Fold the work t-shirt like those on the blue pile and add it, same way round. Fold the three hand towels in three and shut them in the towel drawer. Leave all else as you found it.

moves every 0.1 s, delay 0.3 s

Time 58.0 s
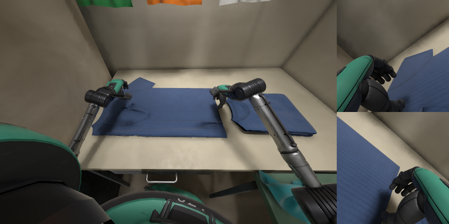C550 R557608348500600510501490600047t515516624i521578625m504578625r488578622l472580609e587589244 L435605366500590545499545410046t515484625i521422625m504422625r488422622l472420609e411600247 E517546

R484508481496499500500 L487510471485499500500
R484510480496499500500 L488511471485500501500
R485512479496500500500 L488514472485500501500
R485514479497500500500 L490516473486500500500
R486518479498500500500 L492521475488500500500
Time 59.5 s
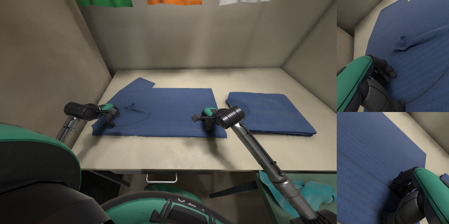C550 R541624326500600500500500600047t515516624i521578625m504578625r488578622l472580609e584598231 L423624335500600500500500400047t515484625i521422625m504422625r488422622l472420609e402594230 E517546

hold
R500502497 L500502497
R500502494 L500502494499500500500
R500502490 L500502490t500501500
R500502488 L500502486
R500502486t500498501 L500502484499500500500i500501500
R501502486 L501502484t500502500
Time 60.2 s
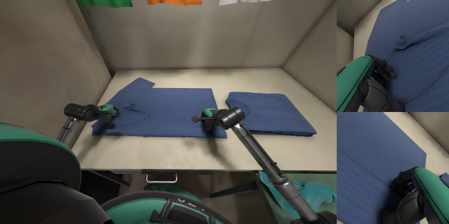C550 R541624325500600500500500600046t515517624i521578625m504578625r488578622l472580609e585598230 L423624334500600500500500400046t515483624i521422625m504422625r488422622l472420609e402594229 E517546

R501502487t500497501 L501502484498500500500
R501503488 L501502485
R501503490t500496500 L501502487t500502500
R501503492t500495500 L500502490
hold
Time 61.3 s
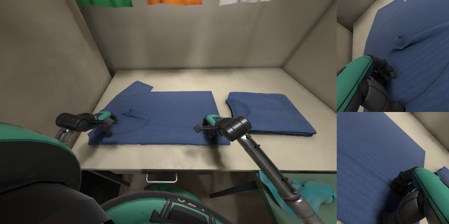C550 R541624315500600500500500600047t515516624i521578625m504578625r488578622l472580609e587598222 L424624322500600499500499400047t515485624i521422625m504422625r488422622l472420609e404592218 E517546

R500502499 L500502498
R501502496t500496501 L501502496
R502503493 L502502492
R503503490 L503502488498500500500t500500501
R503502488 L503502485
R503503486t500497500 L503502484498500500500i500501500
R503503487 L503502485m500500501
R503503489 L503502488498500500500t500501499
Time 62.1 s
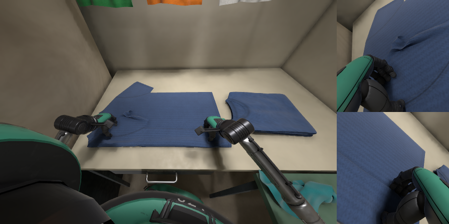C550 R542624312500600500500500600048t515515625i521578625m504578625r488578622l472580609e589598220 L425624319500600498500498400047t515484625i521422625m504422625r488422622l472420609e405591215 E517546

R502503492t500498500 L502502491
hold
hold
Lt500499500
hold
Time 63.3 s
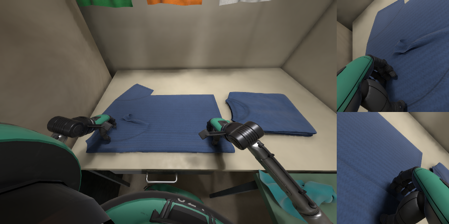C550 R544619308500600500500500600055t515510624i521580625m504580625r488581622l472582609e592597217 L426619315500600496500496400051t515486624i521420625m504419626r488419622l472418609e405589212 E517546

R511488533 L508487546501503500500e487498555
R511490534 L507490547501503500500
R510493535 L507492547501503499500
R510495535 L508493548502503499500
R510496535 L508495548502503499500
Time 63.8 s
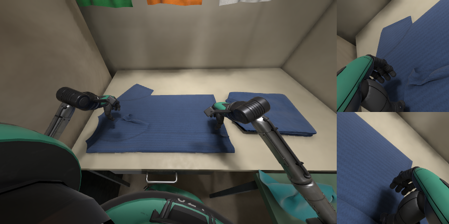C550 R548610323500600500500500600052t515513625i521580625m504581625r488581622l472582609e590594230 L430609336499600498495498400051t515486624i521420625m504420626r488419622l472417609e398592238 E517546

R510498535 L508497548502503500500
R509499536 L508500548502503500500
R508500536 L508501548502503500500
R508502536 L508502548501503500500
R508504536 L508503548501503499500
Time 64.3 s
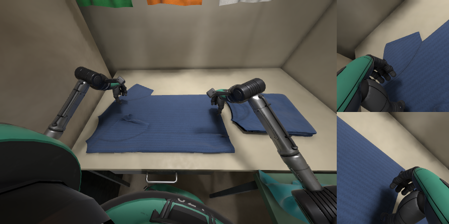C550 R553608341500600499500501600052t515513625i521580625m504581625r488581622l472582609e587590243 L433606360500600499490499400051t515486624i521420625m504420626r488419622l472417609e398588262 E517546

R507505537 L508505548501503499500
R507506537 L508507548501504500500
R506507537 L508509548501504500500
R506508534501500500500 L508509545502503500500
R504507528 L507509536502502500500
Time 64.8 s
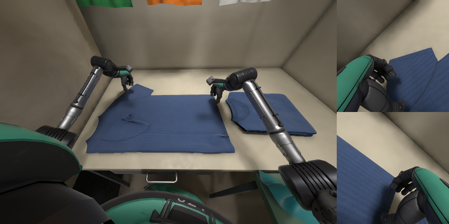C550 R557609360500600499500501600052t515513625i521580625m504581625r488581622l472582609e582584256 L436608385500600499485499401051t515486624i521420625m504420626r488419622l472417609e407583282 E517546

R503506519 L506507525
R501503510 L504505513501501500500
hold
hold
hold
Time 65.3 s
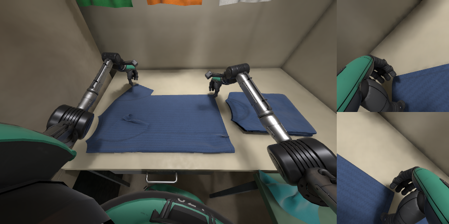C550 R559613373500600499499501600052t515513625i521580625m504581625r488581622l472582609e575575266 L439611403500600499481499402051t515486624i521420625m504420626r488419622l472417609e420576297 E517546

R501502504500501500500t500504500i500496500m500496500r500496500l500497500 L501503504500501500500t500499500m500501500r500503500l500502500
R502504508i500498500m500499500 L501505508500502500500t500494500i500503500m500502500
R503506512500502500500t501515498i500492499m500496499 L502508513500503500500t500498500i500502500
R503508515500503500500t500502500i500499500m500499500 L501511515501504500500t500494500i500503500m500502500
R503511516500504500500t501510499i500494500m500496500 L501514516501505500500t500501500i500501500m500501500
R502513514500504500500t500494501i500502501m500499501 L501516515500505500500
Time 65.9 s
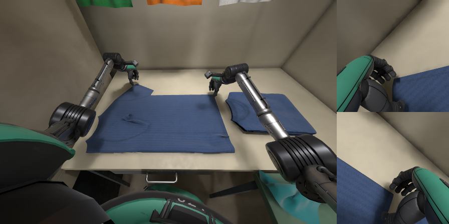C550 R560613375500600500500500600047t515516625i521578625m504578625r488578622l472580609e573574268 L439612405500600500480500402049t515485624i521421625m504421626r488421622l472419609e422575299 E517546

R502516511501504500500 L501517512500504500500i500499500
R502517509 L501517509
R501515506 L501515506501501500500
R500512503 L501512503
R500510501 L500511501
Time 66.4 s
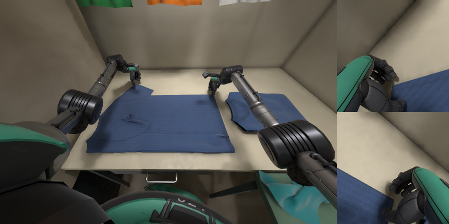C550 R561619382500600500506500600041t515520625i521575626m504576625r488577622l472579609e566567274 L439619412500600499472499404046t515484624i521423625m504422626r488422622l472419609e430567306 E517546

R501509500500501500500 L500510501
R501506500 L500506501
hold
hold
Rt499500500
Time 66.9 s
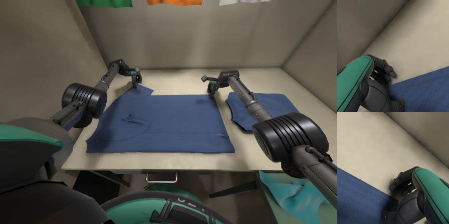C550 R561625384500600500507500600044t515517625i521576626m504576626r488577622l472579609e562563276 L440625414501600500471500404047t515485624i521422625m504422626r488422622l472419609e434563309 E517546

Rt499503500i500497500m500497500r500497500l500498500 Lt500497501i500503500m500503500r500503500l500502500
R500505499t500506499i500496499m500498499r500493500l500492500e505503498 L500503499t500496500i500502500m500502500r500506500l500507500
R500505498t500502500i500497500m500498500r500498500l501498500e508506496 L499503498t501488499i500506499m500503499r500506500
R501504497i500499500r500496500l501495500e509510495 L498503497t501496500i500504500m500504500r500503500l501502500
R501504497t501509499i500495500m500497500r500496500l500496500 L498503497t501497500i500502500m500502500r500504500l501504500
R501504497t500501500i500498500m500498500r500498500l500499500 L499503497t501488497i500507499m500505499r500504500l500505500
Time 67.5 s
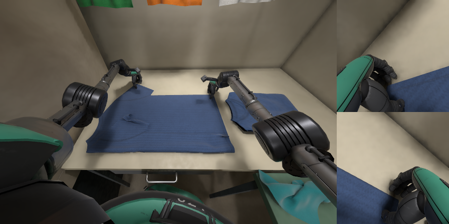C550 R561625384500600500508500600039t515519624i521573625m504574625r488573622l472575609e563563277 L440625414500600500471500404043t514483624i521424625m504425626r488426622l472424609e434563309 E517546

R500504496t500503500i500495500m500495500r500495500l500496500 L499503497t502475493i500514497m500508498r500504500l500505500
R500504496t499503501i500495500m500495500l500496500 L499503497t503471490i499516496m500510497r500503500l500503500
R500504496t500505501i500495500m500495500r500495500l500495500 L499501497t502478492i499512497m500509498r500504500l500504500
R501504496t500503501i500495500m500495500r500496500l500495500 L499500497i500509498m500507499r500506500l500506500
R501504496t500504500i500495500m500495500r500495500l500494500 L499500497t501490497i500510498m500505500
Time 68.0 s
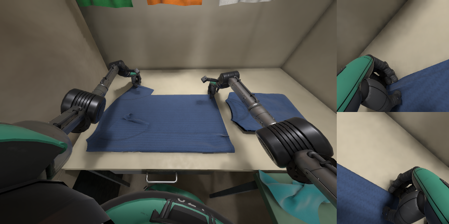C550 R561625382500600500508500600029t515525624i521568625m504570625r488568622l472570609e566566274 L439626412500600500471500404011t516462620i521437623m504433624r488432622l472430609e431567306 E517546

R501505496t500504500i500495500m500495500r500495500 L499500497t501489496i500512497m500506500r500505500l500505500
R500505496t500504500i500494500m500495500r500494500l500494500 L499501497t501487495i499513496m500506499r500505500l500504500
R500504496t500504500i500495500m500495500 L499501497t501486494i499514495m500507498r500505500l500505500
R501504496t500504500i500494500m500494500r500495500l500495500 L499501497t501485493i499515495m501507498r500504500l500504500
R501504497t500504500i500494500m500494500r500494500l500494500 L499502497i500516495m501507498
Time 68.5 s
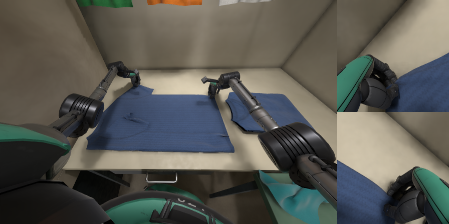C550 R561625381500600500508500600015t515531624i521561626m504562626r488560622l472562609e568569273 L439626410500600500471500404000t517454619i521440624m504441624r488439622l472438609e429570304 E517546

R501504497t500504500i500493499m500494499r500494500l500494500 Lt502484492i500517494r500502500l500502500
Rt500504500i500493499m500494500r500494500l501494500 L500502499m500508497r500502500l500502500
Rt500504500i500494499m500494500r500495500l501495500 L500502499t501482492i499517494
Ri500494498m500494499 Lr500502500l501502500
Rt500509498i499493498m500496498 Lt501482491i499518493m501508497
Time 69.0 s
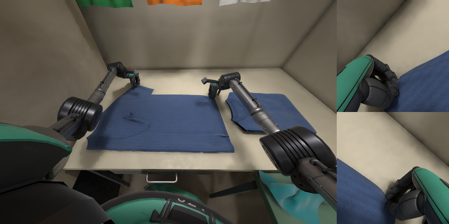C550 R561625379500600500508500600002t515537624i521553626m504554626r488552622l472553610e569571271 L438626409500600501471501404000t517454620i521440625m504442624r488445622l472443610e427573303 E517546

Rt502523492i498487495m501493496 Lt501481491i499519493m501509497r500502500l500502500
Rt503534484i498481491m501489494
Rt504535483i498479490 Lt501481490i498520492m500509496
R501505499 Lt501480490m500510496r500502500l500502500
hold
Rt503534483 Li498521492
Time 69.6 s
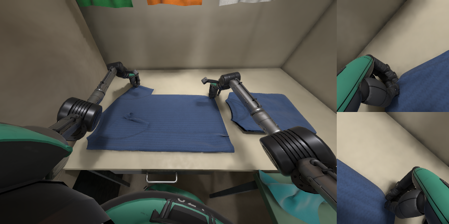C550 R561625379499600500508500600000t515537625i520551626m503551626r488547622l473549610e570571271 L438625409500600501471501404000t518453621i522440626m504443625r488448622l472446610e427573303 E517546

hold
L500502500t501479489
R500502499 L500500500m501509496
R500500498 L500497499r500501500l500501500
R500497498 L500492498
R500494497 L500488497
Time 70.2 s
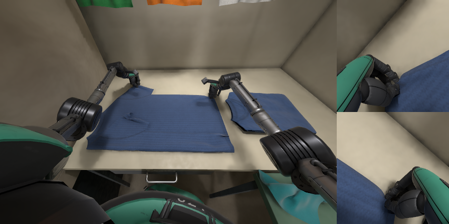C550 R561625379500600500508500600000t516538625i522551626m502547625r488547622l473549610e570571271 L438625409500600501471501404000t519453621i524441626m504446625r488450622l472448610e427573302 E517546

R500491497 L501487497
R500491498 L500488497
R500493498 L500491497
R500496499 L500494499
R500498499
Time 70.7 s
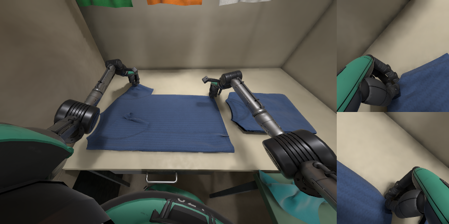C550 R561622378500600500508500600000t516539624i522552626m502547624r488547622l473549610e571572270 L438621407500600500471500404000t519454621i524441626m504446625r488451622l472449610e425574301 E517546

hold
L500500500
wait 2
R500498499 L500494497
R500496497501499500500 L500488494500499500500
R501493495 L500480490500497500500
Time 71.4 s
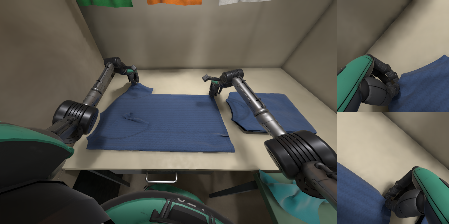C550 R561621377500600500508500600000t516539624i522552626m502547624r488547622l473549610e572572269 L438619406500600500471500404000t519454621i524441626m504446625r488451622l472449610e424574300 E517546

R501492494501499500500 L500476486499496500500
R500492493502499500500 L500473483500496500500
R501492491502498499500 L500475480500496500500
R500493490502498500500 L500478478499496500500
R500493490502499500500 L500480476499496500500
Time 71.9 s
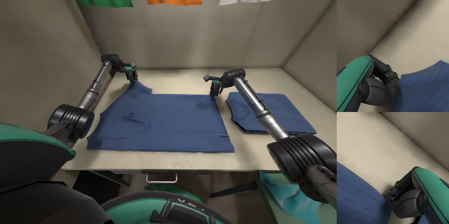C550 R561618376500600502507498600000t516539624i522552626m502547624r488547622l473549610e575574267 L438612402500600500475500403000t519454621i524441626m504446625r488451622l472449610e420576297 E517546

R500495489502499500500 L500482474499496500500t501478489
R501495488503498500500 L500484472499496500500
R500496488503498500500 L500486472499497500500i496521491
R500496488503498500500 L499488471499497500500m500509495
R500497488 L499489470499497499500r500501500
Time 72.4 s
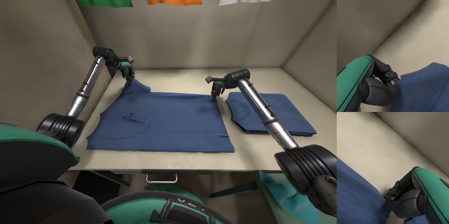C550 R561615371500600506505494600000t516539624i522552626m502547624r488547622l473549610e580578262 L438600391500600501482500402000t519453621i524441626m504446625r488451622l472449610e412579290 E517546

R500497488502499500500 L499491469500497499500i493520492l500501500
R500498488502499500500 L500493469500498500500t501479489
R500498488503498500500 L500495470499498500500
R501499490 L500497475499498500500i496521491
R500500493501499500500e508501493 L500499482499498500500
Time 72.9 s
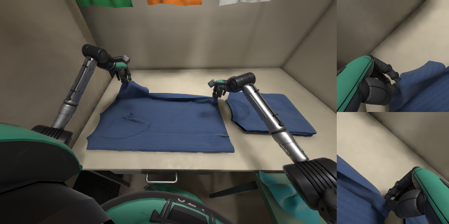C550 R561613365500599511502489599000t516539624i522552626m502547624r488547622l473549610e584582255 L438594376500600501487501401000t518452621i526442626m503448624r488451622l472449610e404582281 E517546

L500499490
R500500499 Li498523490
Lt502479488
hold
hold
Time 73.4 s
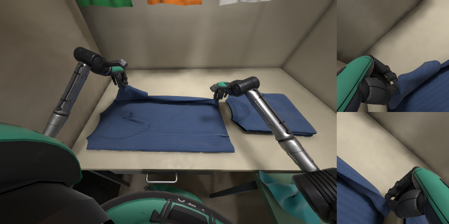C550 R561612361500599514500486599000t516539624i522552626m502547624r488547622l473549610e588584251 L438593365500600501491501400000t517452621i521441627m503448624r488452622l472450610e401584274 E517546

hold
R499500501 L499500501
R496500503500499500500 L496500501 B499499497
R492500506 L491500500500499500500 B498498494
R487500509500498500500 L487500500500498500500 B497496490
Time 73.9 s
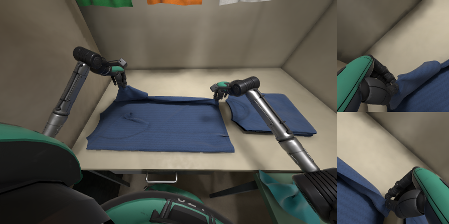C550 R561612361500599514500486599000t516539624i522552626m502547624r488547622l473549610e588584251 L438593364500600500491500400000t517452621i516440627m503448624r488452622l472450610e401584274 E517546

R483500511500497500500 L483499500500497500500 B496495487
R479499514501496500500 L479500499500496500500 B494493483
R476499515501496500500 L476500498500496500500 B493493481
R473499516500496500500 L473499498500496500500 B493492479
R471499517500496500500 L471499498500496501500 B493492478
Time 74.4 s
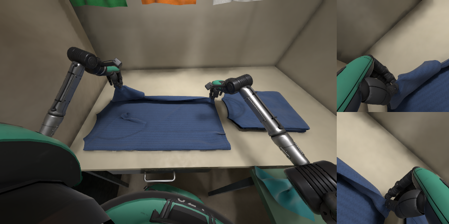C551 R555612365499599513496487599000t516539624i522552626m502547624r488547622l473549610e584583255 L431593365500600500494500400000t517452621i516440627m503448624r488452622l472450610e399584272 E517546

R469500518500495500500 L470500498500495501500 B492491477
R469500517501495500500 L471500498500495500500 B492491477
R470499515501496500500 L472499496500495500500 B492491478
R471499514500496500500 L473499496500496500500 B493492479
R473499513500496500500 L475500496500496500500 B493493480
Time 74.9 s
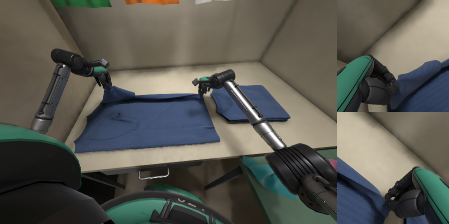C551 R540612374498599513488487598000t516539624i522552626m502547624r488547622l473549610e574579264 L417593363500600500502500400000t517452621i516440627m503448624r488452622l472450610e395583267 E517546

R476499511501497500500 L478500497500497500500 B494494483
R481501509501498500500 L482500498499497501500 B495495486
R486499507500498500500 L487500498 B497496489
R491500505 L491500498500498500500 B498497492
R495500502
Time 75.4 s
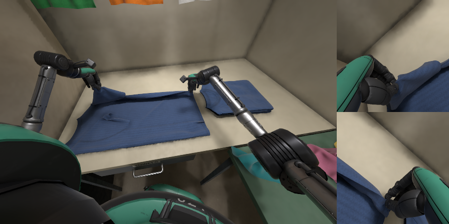C550 R526612380498599514482486597000t516539624i522552626m502547624r488547622l473549610e563574271 L404593362500600500508500400000t517452621i516440627m503448624r488452622l472450610e394583264 E517546

hold
hold
hold
hold
hold
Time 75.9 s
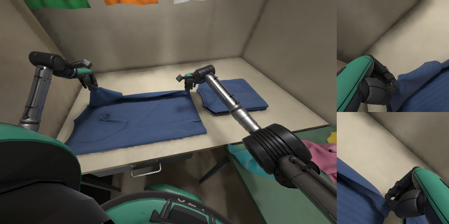C550 R523612382497599513480487597000t516539624i522552626m502547624r488547622l473549610e559571273 L401593361500600500511500401000t517452621i516440627m503448624r488452622l472450610e393583263 E517546

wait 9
R500499498 L501500494
R501500496501500500500e508503497 L502500488
R501501493e512505495 L503501481500499500500
R502501491501500501500e514506494 L504502477
R501501490501499501500e512508492 L505504474500498500500
R502502490502499500500e511509491 L505504474
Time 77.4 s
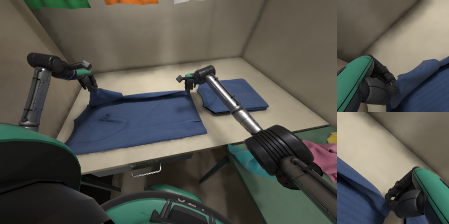C551 R523612381498599514480486597000t516539624i522552626m502547624r488547622l473549610e561572272 L402593358500600500511500401000t517452621i516440627m503448624r488451622l472450610e394584261 E517546

R501503490502500500500 L504506474499499500500
R502503490 L504507474499499500500
R501503490501500501500 L504509475
R501503491 L505509475500499500500
R502504491502499500500 L504510476500498500500
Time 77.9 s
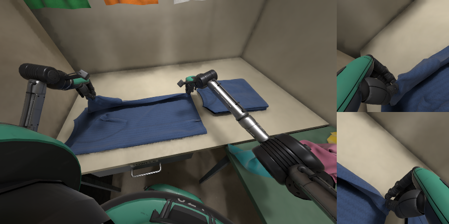C550 R524613376497599517480483597000t516539624i522552626m502547624r488547622l473549610e567576268 L404595345500600500513500401000t517452621i516440627m503448624r488451622l472450610e396589250 E517546

R502504491502499500500 L504511476
R501505491502500501500 L504513477
R501504492 L504514478500500500500
R501505492501500500500 L503516479501500500500
R502505493502500500500 L503517480501500500500
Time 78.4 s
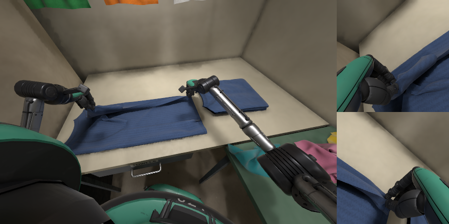C550 R524615371496598520480480596000t516539624i522552626m502547624r488547622l473549610e570581264 L406601333500600501516501401000t517452621i516440627m503448624r488451622l472450610e401594237 E517546

R502507493 L503519482501500500500
R501507494501500501500 L503520483501500500500
R500506494501500501500 L503521484502500501500
R501507494502500500500 L503521485
R501506495 L502517488501500500500e508493478
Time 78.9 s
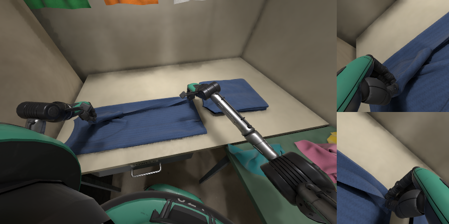C550 R525618368495597522480477595000t516540624i522552626m502547624r488547622l473549610e573584260 L408609323500600503516503401000t517452621i516440627m503448624r488451622l472450610e408596222 E517546

R501504497 L501513492e501492483
L500507496e499495490
L500503499500500500500e500499496
R500500500 Le499500499
hold
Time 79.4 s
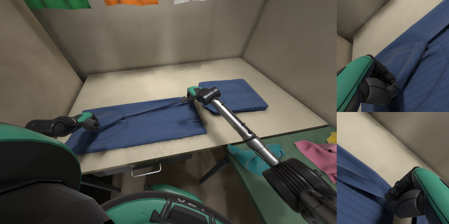C550 R526621366495597524480475595000t516540624i522552626m502547624r488547622l473549610e574587257 L409619317499600505516505401000t517452621i516440627m503448624r488452622l472450610e414594210 E517546

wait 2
R500500499497500500500t503532484 L501500498498502500500t502479489i503524491m502508497
R500500498494500499500t502525489i497484493m502496498r500501500l500502500 L501501497497504500500t501486493i503520493m502505498r500498500l500498500
R499500497492500498500t500508496i499500499m501505500r500508500l499508500 L501502496496504499500t499504500i504508497m501496500r499490501l500491500
R499500496492500498500t500502500i500500499m500506501r500507500l500506500 L500501496495504499500t497510503i503505498m500496500r500493500l500492500
R500500496492500498500t500494500i502508500m501511500r500510500l499510500 L501501496495505499500t496517503i502498498m500490500r500491500l500491500
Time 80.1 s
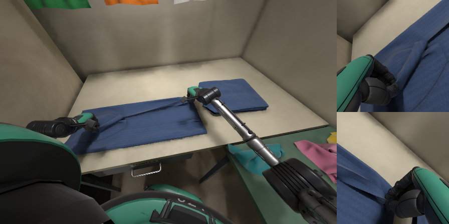C550 R526621365495597523480477595000t516540624i522552626m502547624r488547622l473549610e574587257 L409619316499600504515504401000t517452621i516439627m503448624r488452622l472450610e413593209 E517546

R500500497492500499500t500496501i501502499m501507501r500503500l500503500 L501501496495505500500t497513503i502499499m500494501r500496499
R500500497492500499500t500492500i500507498m502511500r500507500l500506499 L501501497495505500500t499512501i501493500m500492501r500492499l500493500
R500500497492500499500t500497500i500501499m500503500r500503500l501503500 L501501497495505500500t500503500i500497500m500498500r500496500l501496500
R500500496492500498500t500493500i500506500m500506500r500507500l500507500 L500501497496504500500t500505500i500493501m500494500r500492500l501492500
R500500497492500498500t500497500i500503501m499503501r500504500 L501501496496504500500t501500500i500498501m500498500r500497500l500497500
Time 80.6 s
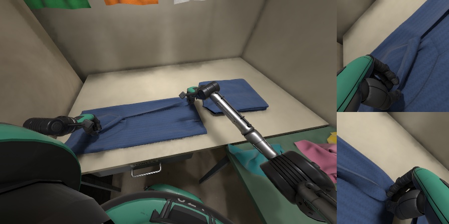C550 R526622363498600509480491597006t515537624i521558626m504557625r487557622l472559610e572583261 L410619314500600496506496400012t515467624i521440625m504439625r487441622l472439609e409591210 E517546

R499500497492500498500t500492500i500508500m500509500r500508500l500508500 L501501496495505500500t500506500i500493500m500493500r500493500l500493500
R499500496492500498500t500489500i500511500m500515500r500509500l501511500 L501501496495505500500t500510500i500490500m500490500r500490500l500490500
R500500493t500487500i500513500m500515500r500510500l500513500 L501501493496503500500t500511500i500489500m500489500r500489500l500489500
R501500489m500508500r500510500 L501500490496501500500i500493500
R502500487t500495500m500501500 L501499487496500500500
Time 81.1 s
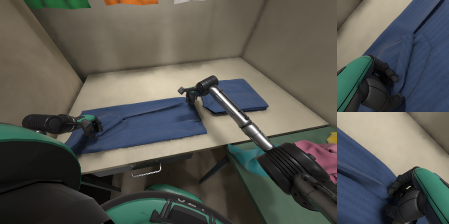C550 R526622361501600495480505598021t515529624i521564625m504565625r487565622l472567609e570580265 L410620312499599488498488401025t515473625i521433626m504433625r487433622l472431610e405590212 E517546

R502500487 L501499487497500500500
R501500488 L501500487497500500500
R501500488 L501500488496500500500
R501500488 L501500488496500500500
R501498488 L501498488497500500500
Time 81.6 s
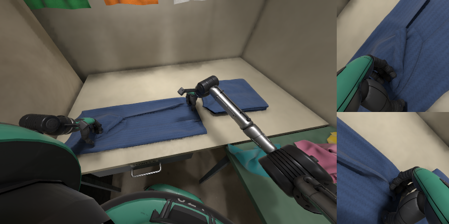C550 R526622356502600491480509597046t515517624i521577625m504578625r487578622l472580609e572581263 L410620307499598481496481402047t515484625i521422626m504422625r487422622l472420610e404588211 E517546

R502492490e509499496 L501492490498500500500
R502483491500499500500 L501485495
R504473490502494501500 L504475506502503500500
R506469488504490502500 L506470515504505500500
R505478491503492501500 L505478513504504500500
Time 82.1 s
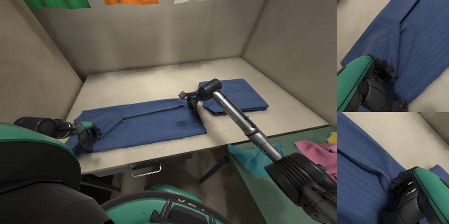C550 R527621350502600491480509597046t515516624i521577625m504578625r487578622l472580609e576584259 L411619300499597476496476403047t515484625i521422626m504422625r487422622l472420610e404586207 E517546

L503491506
R500499499
R500499500500500500500
hold
Rt500502500i500498500m500497500r500497500l500498500 L501499501t500498500i500503500m500503500r500503500l500501500
